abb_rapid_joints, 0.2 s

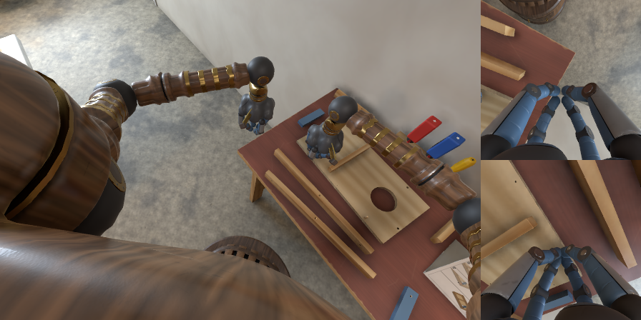R joints 36 55 -97 95 54 -87 -8, 624 -74 42, 0 0 -100, 34 94 0, 0, tips 0 -10 179, 11 -1 179, 0 9 179, -8 0 179. L joints 52 58 -97 108 57 -94 8, 603 191 106, 0 0 -100, -66 75 0, 12, tips 0 16 179, 16 0 179, 0 -16 179, -16 0 179. Torso joints 453. Base. Camera 91 27 876, 41 18 -89, 41 -91 0
T_ROB_R: MoveAbsJ [36.2,54.9,-96.9,95.1,54.3,-87.1,-8.5], vmax, fine, tool0;
T_ROB_R: g_MoveTo 0.0;
T_ROB_R: Set_thumb [0.0,-9.6,179.0];
T_ROB_R: Set_index [10.7,-0.6,178.7];
T_ROB_R: Set_middle [0.5,9.4,179.4];
T_ROB_R: Set_ring [-8.4,-0.1,178.8];
T_ROB_L: MoveAbsJ [52.4,57.8,-97.2,107.5,57.2,-93.5,7.9], vmax, fine, tool0;
T_ROB_L: g_MoveTo 12.1;
T_ROB_L: Set_thumb [0.0,15.8,178.6];
T_ROB_L: Set_index [15.9,0.2,178.6];
T_ROB_L: Set_middle [-0.4,-15.9,178.7];
T_ROB_L: Set_ring [-15.6,-0.1,179.0];
Set_torso [452.6];
Set_base [0.0,0.0,0.0];

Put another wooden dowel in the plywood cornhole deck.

T_ROB_R: MoveAbsJ [36.1,54.8,-97.0,94.7,54.3,-87.0,-8.6], vmax, fine, tool0;
T_ROB_R: Set_thumb [0.0,-3.1,176.1];
T_ROB_R: Set_index [1.2,-0.6,174.2];
T_ROB_R: Set_middle [0.5,-0.6,174.4];
T_ROB_R: Set_ring [0.6,-0.1,174.3];
T_ROB_L: MoveAbsJ [52.3,57.9,-97.0,107.5,57.3,-93.6,7.9], vmax, fine, tool0;
T_ROB_L: g_MoveTo 12.2;
T_ROB_L: Set_thumb [0.0,15.9,178.6];
T_ROB_L: Set_index [16.2,-0.3,178.4];
T_ROB_L: Set_middle [-0.5,-16.0,178.7];
T_ROB_L: Set_ring [-16.1,0.4,178.3];
Set_torso [451.5];
Set_base [0.1,0.1,0.0];
